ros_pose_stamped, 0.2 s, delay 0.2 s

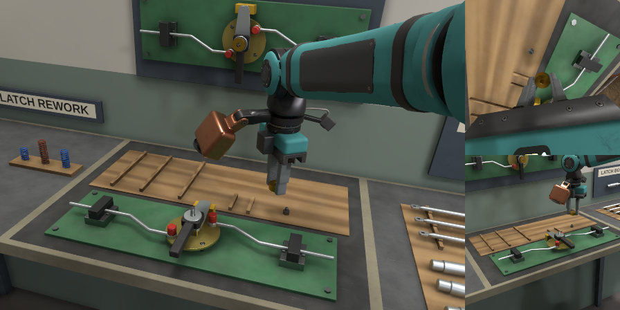R 489 232 96, 0 0 -100, -83 -56 0, 28. Camera -165 187 480, 87 18 -45, 23 -97 5
pose: {position: {x: 0.4889, y: 0.2321, z: 0.0960}, orientation: {x: -0.883, y: 0.470, z: -0.001, w: 0.000}}
gripper: {position: 0.0284}

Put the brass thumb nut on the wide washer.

pose: {position: {x: 0.4561, y: 0.2794, z: 0.1049}, orientation: {x: -0.980, y: 0.198, z: -0.003, w: 0.000}}
gripper: {position: 0.0184}
